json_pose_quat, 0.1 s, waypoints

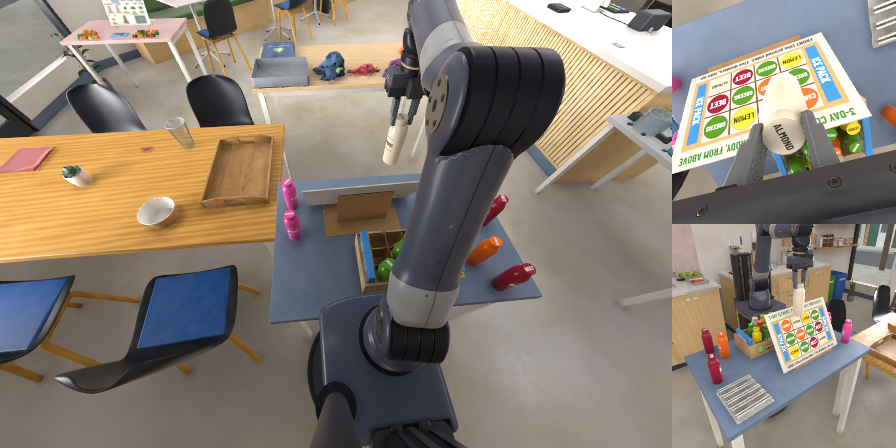R 550 -89 1247, 0 -1 -100, -2 -100 1, 35. Base. Head -6 57. Camera 11 146 1602, 54 -6 -84, -11 -99 0
{"arm": {"position": [0.550, -0.089, 1.247], "rotation": [0.003, 1.000, -0.012, 0.000], "gripper": 0.035}, "base": [0.000, 0.000, 0.000], "head": [-0.108, 0.999]}

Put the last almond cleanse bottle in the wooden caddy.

{"arm": {"position": [0.451, -0.062, 1.267], "rotation": [0.001, 1.000, -0.012, -0.004], "gripper": 0.000}, "head": [-0.122, 0.986]}
